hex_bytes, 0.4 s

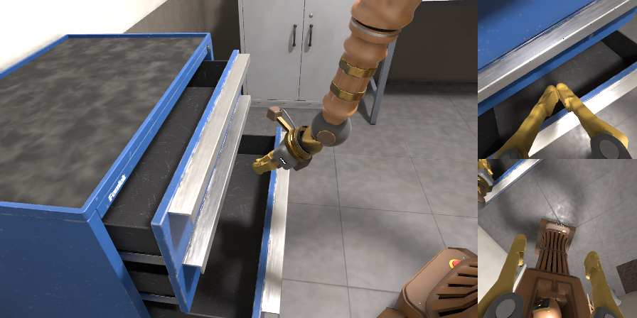R 397 142 664, 0 100 0, 81 0 58, 100. L 21 483 567, -61 71 35, 49 0 87, 0. Camera 1137, -4 63 78, 100 6 0

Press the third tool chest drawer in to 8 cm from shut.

8008008008008008000003EC93376D800800800FFF
